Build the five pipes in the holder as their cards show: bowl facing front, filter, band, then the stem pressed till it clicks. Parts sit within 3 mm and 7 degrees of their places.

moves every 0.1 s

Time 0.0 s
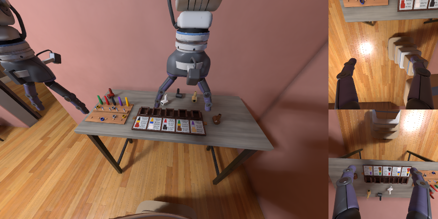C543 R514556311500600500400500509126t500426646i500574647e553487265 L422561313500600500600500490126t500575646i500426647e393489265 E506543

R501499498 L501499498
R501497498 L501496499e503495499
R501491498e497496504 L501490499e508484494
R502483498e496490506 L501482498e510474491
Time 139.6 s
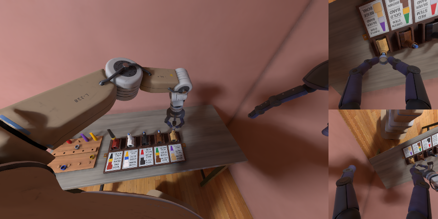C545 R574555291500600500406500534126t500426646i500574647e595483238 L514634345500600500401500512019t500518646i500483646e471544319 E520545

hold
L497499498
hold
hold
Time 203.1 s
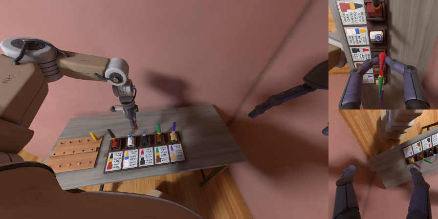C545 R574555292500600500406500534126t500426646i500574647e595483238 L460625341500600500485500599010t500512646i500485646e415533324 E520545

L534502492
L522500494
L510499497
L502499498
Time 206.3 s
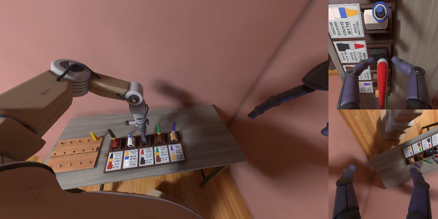C545 R574555292500600500406500534126t500426646i500574647e595483239 L471648340501600500485500599039t500528646i500472646e427548329 E520545

hold
L497511497
hold
L497510497
L497503497
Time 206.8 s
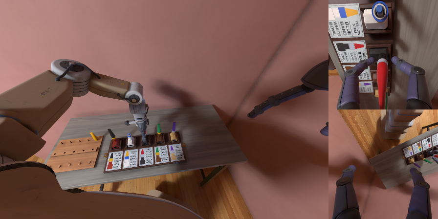C545 R575556292500600500406500534126t500426646i500574647e595483239 L471648340501600500485500599039t500528646i500472646e427548329 E520545

L497494497
L497476497
L497457497
L493449495
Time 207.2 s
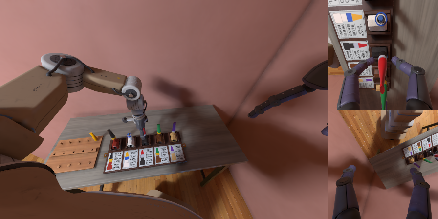C545 R574555291500600500406500534126t500426646i500574647e595483237 L470639339500600500485500599039t500528646i500472646e424542327 E520545

L487451493
L473464490e475473491
L459478486e464477486
L452487485e457488482
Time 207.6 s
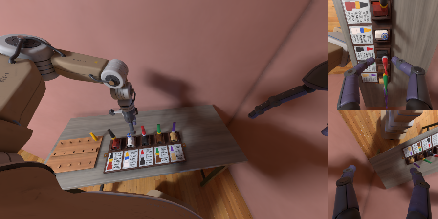C545 R574555291500600500406500534126t500426646i500574647e595483238 L461624336500600501486499599039t500528646i500472646e411531323 E520545

L450491488
L449491490
L450492493
L450497496
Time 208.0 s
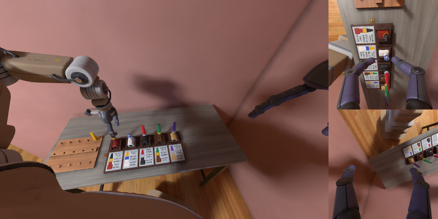C545 R574555292500600500406500534126t500426646i500574647e596483238 L437620331501600500485500599039t500528646i500472646e391531311 E520545

L450503499
L454513503
L455521506
L455524508
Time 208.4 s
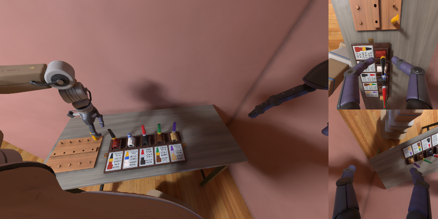C545 R575555292500600500406500534126t500426646i500574647e596483238 L415625333501600499485501599039t500528646i500472646e378538300 E520545

L457522510
L458521512501501501500
L462519512
L471515510
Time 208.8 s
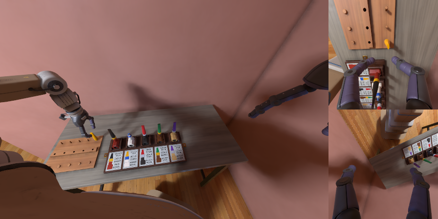C545 R575555292500600500406500534126t500426646i500574647e596483238 L399634337501600499486501599039t500528646i500472646e375543295 E520545

L482508506
L492503503
L499499500
L501498499
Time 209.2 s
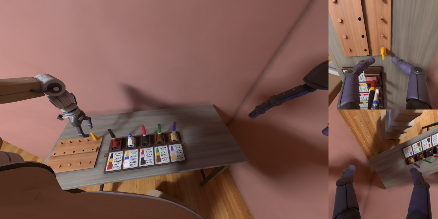C545 R575555292500600500406500534126t500426646i500574647e596483238 L392638340500600500486500599039t500528646i500472646e375543295 E520545

hold
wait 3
L502498498
hold
hold
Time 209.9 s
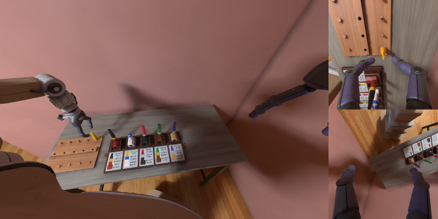C545 R575555292500600500406500534126t500426646i500574647e596483238 L392638340500600500486500599039t500528646i500472646e375543295 E520545

hold
L501505499t500495500i500504500
L501512499
L501518499t500495500i500504500
